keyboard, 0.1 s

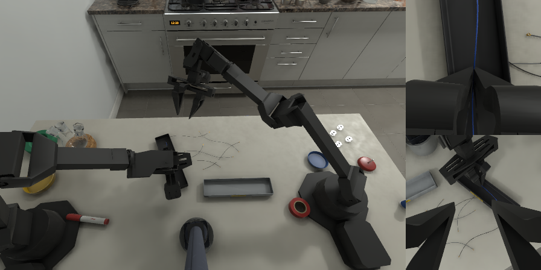R -59 457 420, -25 81 -52, -91 -2 41, 40. L -123 640 329, -11 91 40, 97 2 23, 0. Camera 659, 0 81 59, 100 0 0

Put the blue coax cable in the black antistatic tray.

L> z15
